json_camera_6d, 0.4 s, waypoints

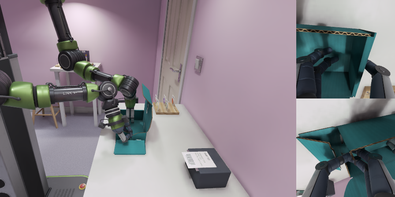R -88 177 725, 34 71 61, -6 -64 77, 0, tips 0 6 135, 12 17 147, -12 8 144. L -98 115 903, -3 90 43, -5 -43 90, 47, tips 0 32 145, 12 -40 144, -12 -24 146. Base. Camera 1304, 7 -92 -39
{"right": {"position": [-0.088, 0.177, 0.725], "rotation": [-0.939, 0.295, 0.174, -0.057, -0.636, 0.770], "gripper": 0.000, "thumb": [0.000, 0.006, 0.135], "index": [0.012, 0.017, 0.147], "middle": [-0.012, 0.008, 0.144]}, "left": {"position": [-0.098, 0.115, 0.903], "rotation": [-0.998, -0.003, -0.059, -0.052, -0.428, 0.902], "gripper": 0.047, "thumb": [0.000, 0.032, 0.145], "index": [0.012, -0.040, 0.144], "middle": [-0.012, -0.024, 0.146]}, "base": [0.000, 0.000, 0.000]}

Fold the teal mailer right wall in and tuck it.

{"right": {"position": [-0.088, 0.165, 0.719], "rotation": [-0.941, 0.298, 0.162, -0.063, -0.625, 0.778], "gripper": 0.000, "thumb": [0.000, 0.000, 0.136], "index": [0.012, 0.021, 0.146], "middle": [-0.012, 0.012, 0.144]}, "left": {"position": [-0.102, 0.125, 0.910], "rotation": [-0.998, 0.000, -0.055, -0.049, -0.456, 0.889], "gripper": 0.032, "thumb": [0.000, 0.029, 0.145], "index": [0.012, -0.031, 0.146], "middle": [-0.012, -0.025, 0.146]}, "base": [0.000, 0.000, 0.000]}
